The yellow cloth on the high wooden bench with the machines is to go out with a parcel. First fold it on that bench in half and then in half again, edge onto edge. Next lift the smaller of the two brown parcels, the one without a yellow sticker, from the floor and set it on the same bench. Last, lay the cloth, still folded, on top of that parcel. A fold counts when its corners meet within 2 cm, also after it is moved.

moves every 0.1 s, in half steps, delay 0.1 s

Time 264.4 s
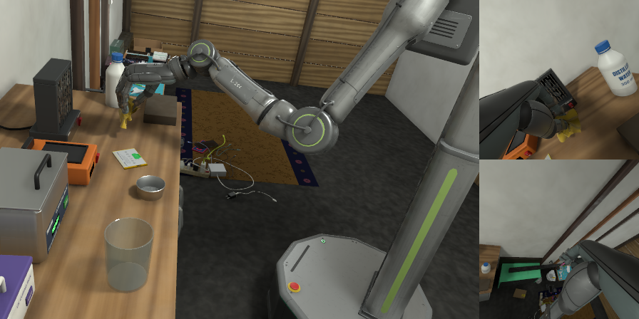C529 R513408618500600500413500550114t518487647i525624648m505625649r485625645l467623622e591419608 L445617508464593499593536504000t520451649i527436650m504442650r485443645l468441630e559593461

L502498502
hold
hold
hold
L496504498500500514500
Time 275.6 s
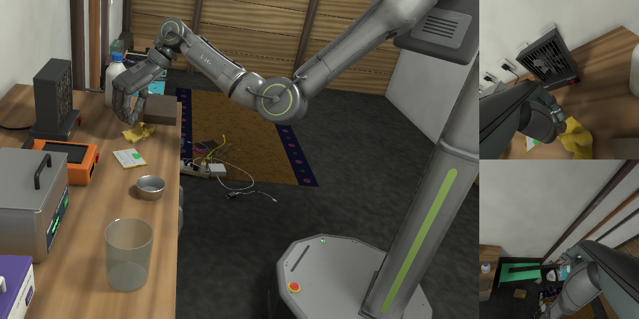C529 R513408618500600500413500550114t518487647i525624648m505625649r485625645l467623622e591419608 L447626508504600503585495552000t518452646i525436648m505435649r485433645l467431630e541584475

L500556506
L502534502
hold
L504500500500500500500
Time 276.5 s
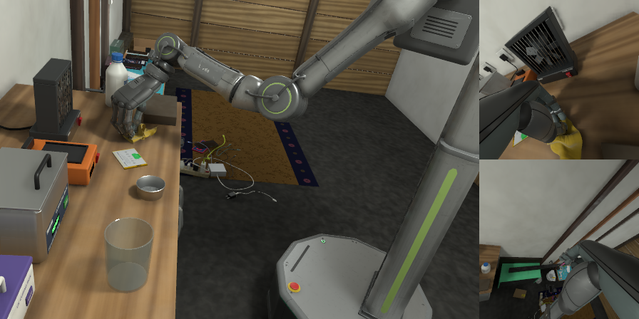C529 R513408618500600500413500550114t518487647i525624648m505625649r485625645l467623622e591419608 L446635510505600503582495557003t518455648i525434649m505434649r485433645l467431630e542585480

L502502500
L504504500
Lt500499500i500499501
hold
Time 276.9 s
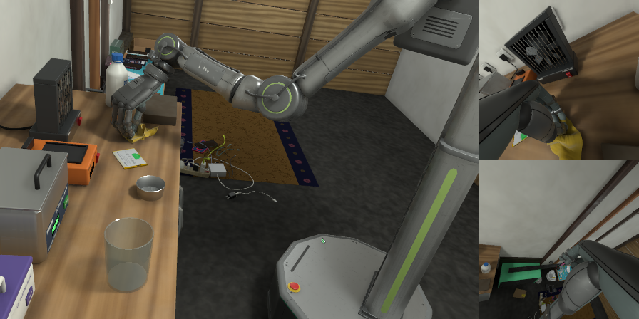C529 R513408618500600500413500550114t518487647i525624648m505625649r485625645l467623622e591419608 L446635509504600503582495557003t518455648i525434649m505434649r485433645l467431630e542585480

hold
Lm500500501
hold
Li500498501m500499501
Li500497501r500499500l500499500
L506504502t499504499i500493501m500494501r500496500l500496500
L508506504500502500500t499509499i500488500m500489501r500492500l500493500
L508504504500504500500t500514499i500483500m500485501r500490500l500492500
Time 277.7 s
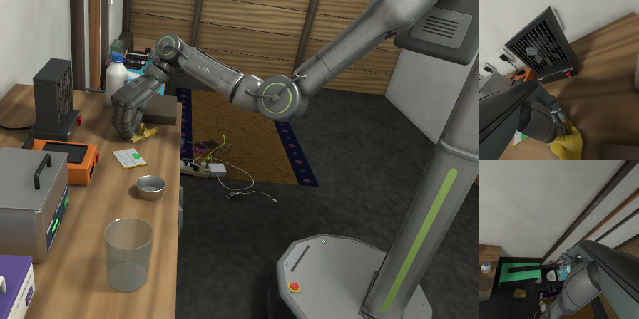C529 R513408618500600500413500550114t518487647i525624648m505625649r485625645l467623622e591419608 L446635510504600503582495557005t518456648i525433649m505433649r485431645l467428630e542585480

L508504504500506500500t500514500i500480500m500482501r500489500l500491500
L508504504500506500500t501512500i500479499m500479500r500489500l500490500
L508506504500506498500t500510501i500480499m500479500r500489500l500488500
L506506502500506498500t500511501i500481499m500479500r500489500l500488500
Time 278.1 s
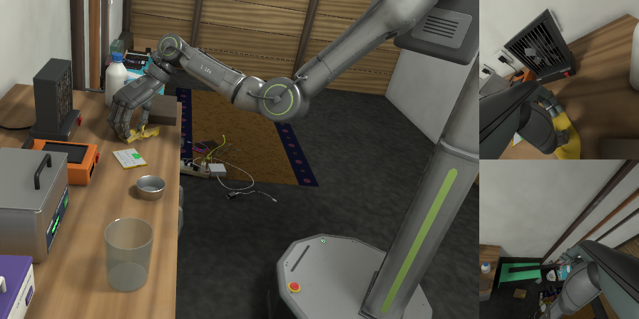C529 R513408618500600500413500550114t518487647i525624648m505625649r485625645l467623622e591419608 L447635511504600502584495554041t518472647i525412648m505414648r485417645l468416630e543586480

L506506502500508498500t500513500i501483499m500480499r500490500l500488500
L508506502500508500500t500511500i501484499m500481499r500490500l500491500
L508506502502508500500t500510500i500486499m500482499r500489500l500493500
L508506502502506498500t500509500i500488500m500484500r500489500l500490499
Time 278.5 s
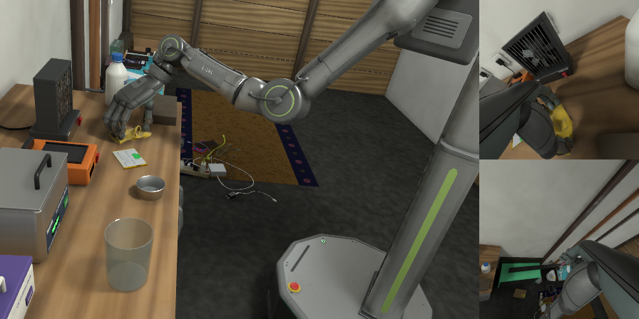C529 R513408618500600500413500550114t518487647i525624648m505625649r485625645l467623622e591419608 L448636511504600502586496551077t518486648i525390646m505392646r485403645l468402630e543586480

L508504502502506498500t500510500i500490500m501486501r500489500l500489498
L508504502502506498500t500511500i500491500m501486501r500490500l500490497
L508506502502508498500t500511500i500499502m501487501r500490500l500491496
L508506502502508498500t500511500m500487500r500488500l499491496
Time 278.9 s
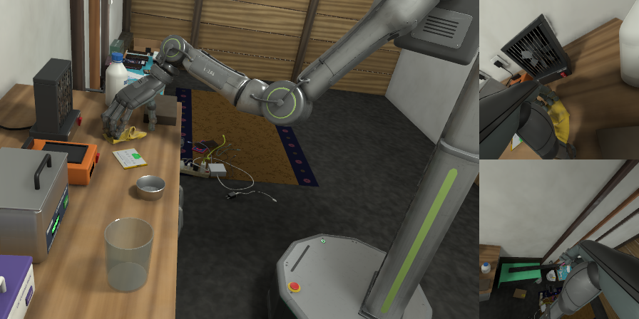C529 R513408618500600500413500550114t518487647i525624648m505625649r485625645l467623622e591419608 L448635511503600502588496548104t518499648i525376646m505377646r485389645l468389628e545587479

L508506502502508496500t500508500i500504502m500492501l499492497
L510506502502506496500m500497501r500496500l499494497
L510506502502506496500i500503501m500502502
L510508502502508496500i500503501m500505502
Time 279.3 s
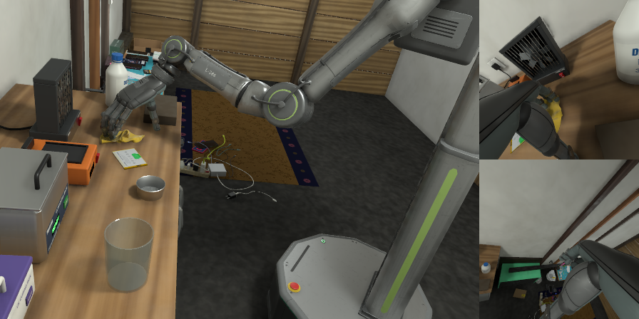C529 R513408618500600500413500550114t518487647i525624648m505625649r485625645l467623622e591419608 L449635512503600501590496544114t517509648i525378648m505367647r485379645l467381625e545587478

L510506502502508496500i500503502m500508503
L510506502502508496500i500503502m500510503
L512508502502508496500m500512503
L512508502502508494500i500503500m500513502
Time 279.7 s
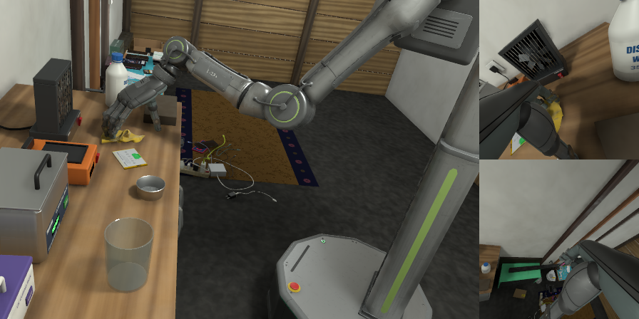C529 R513408618500600500413500550114t518487647i525624648m505625649r485625645l467623622e591419608 L449635512503600501591497540114t517509648i525380650m504370648r485379645l467381624e546588477

L512508502502506494500m501513502
L512508502502506494500m501513502
L512508502502506494500m501512502
L512508502502508494500i500499500
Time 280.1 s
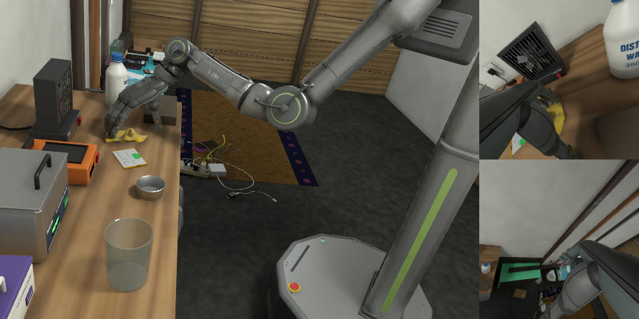C529 R513408618500600500413500550114t518487647i525624648m505625649r485625645l467623622e591419608 L450635512503600500593497537111t518509648i525382650m505378649r485379645l467381624e547589476

L512508500502508494500i500498500m501509501
L512508500502508496500
L512506500502506496500
L512506500502506496500m500505501
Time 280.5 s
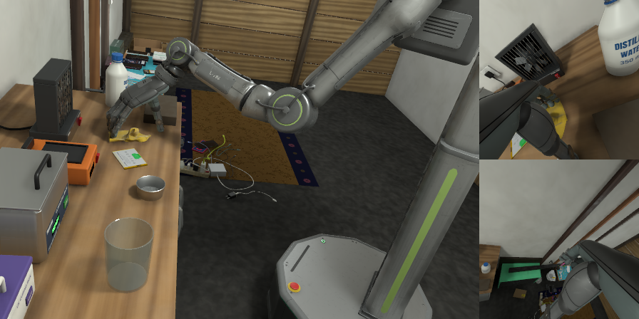C529 R513408618500600500413500550114t518487647i525624648m505625649r485625645l467623622e591419608 L451635512503600500594497533109t518509648i525380650m505383649r485379645l467381624e548589475

L512506500502506494500m500504501
L510508500502508494500
L510506498502508496500m500503501
L510506498502508496500m500502501
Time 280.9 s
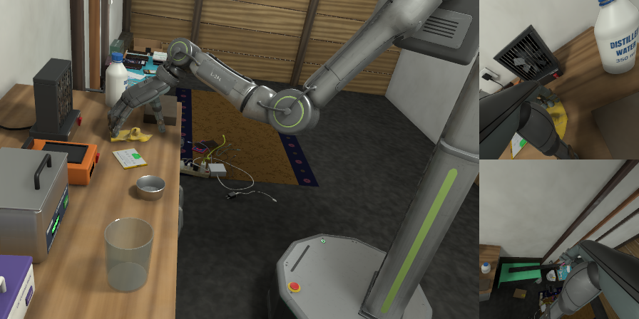C529 R513408618500600500413500550114t518487647i525624648m505625649r485625645l467623622e591419608 L452635512503600500596497529109t518509648i525380650m505383649r485379645l467381624e549589474

L512506498502506496500
L512508498502506496500m500502501
L510508498502506496500m500502501
L508506498502508496500m500502501
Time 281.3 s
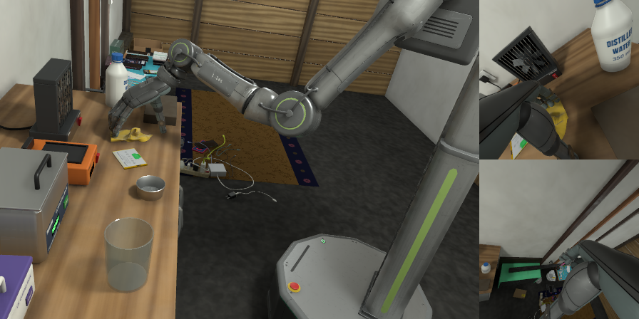C529 R513408618500600500413500550114t518487647i525624648m505625649r485625645l467623622e591419608 L453635512503600500597497525110t518509648i525380650m505381649r485379645l467381624e550590472

L506506498
L506506498502506494500
Lm501502500
hold
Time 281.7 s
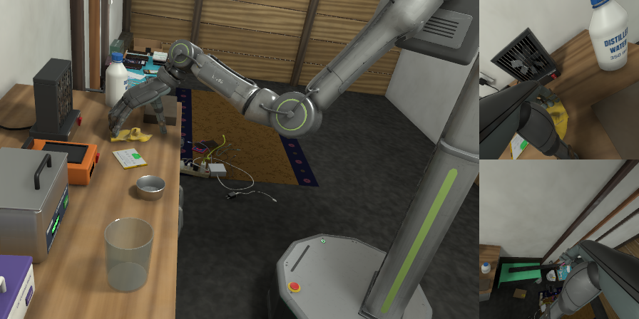C529 R513408618500600500413500550114t518487647i525624648m505625649r485625645l467623622e591419608 L453635511503600500598497522110t518509648i525380650m504381649r485379645l467381624e550590471

Lm501501500
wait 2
L504494502m501501501
L504480502
L504456502
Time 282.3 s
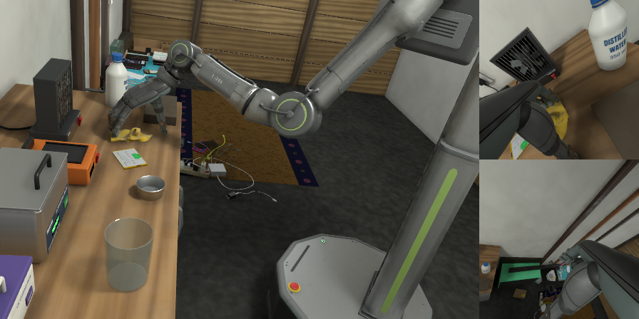C529 R513408618500600500413500550114t518487647i525624648m505625649r485625645l467623622e591419608 L453634511504600501598496521110t518509648i525380650m505381649r485379645l467381624e550590471

L502438500m500500501
L504446500500500500500m499499500
L504468500
Lm500499499
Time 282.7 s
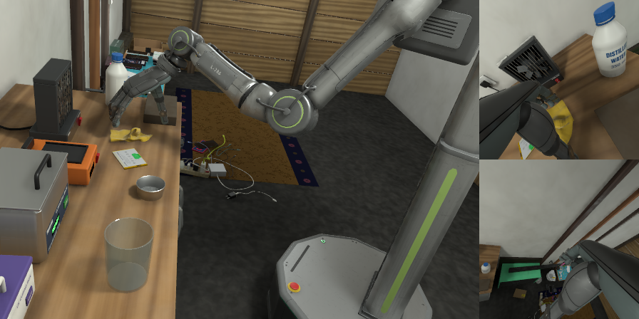C529 R513408618500600500413500550114t518487647i525624648m505625649r485625645l467623622e591419608 L453626511505600501598495521110t518509648i525380650m505381650r485379645l467381624e548588469

hold
hold
L501486480500500502500t500498500m500501500r500501500l500497499
L497472458500500504500t500494500i500504500m500505500r500504500l500499500
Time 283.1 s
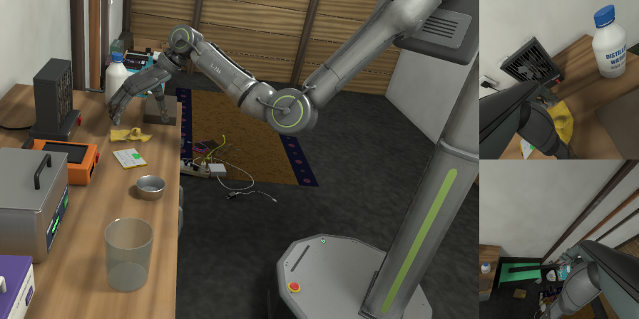C529 R513408618500600500413500550114t518487647i525624648m505625649r485625645l467623622e591419608 L453626511505600501598495521110t518509648i525380650m505380649r485379645l467381624e547588469

L494458436500500506500t500492500i500508500m500508500r500508500l500503502
L492452424500500506500t500490500i500510500m500510500r500510500l500507504
L494454428498500506500t500490500i500510500m500511500r500510500l500509504
L496462440498500506500t500489500i500510500m500511500r500510500l500509504
